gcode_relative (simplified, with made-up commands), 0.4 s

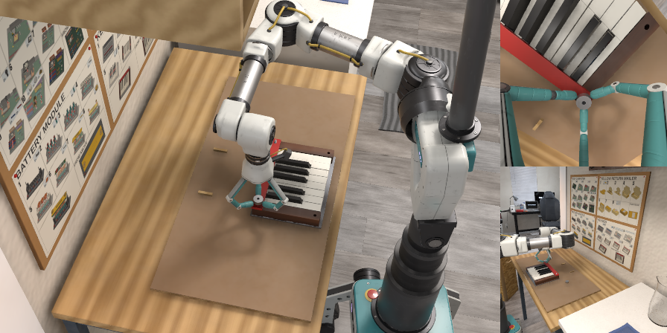R 448 -47 39, 0 0 -100, 3 100 0, 27, tips 0 -20 166, 18 9 167, -17 10 166. Base. Camera 419 1043 1513, 3 -64 -77, -100 -3 -1

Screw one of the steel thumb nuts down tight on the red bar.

G91 G1 X0.0 Y-0.2 Z-0.5 A0.0 B0.0 C5.7 S29.0
M100 (thumb) 0.0 -1.3 1.1
M100 (index) -0.2 1.0 0.1
M100 (middle) -1.2 0.2 1.2
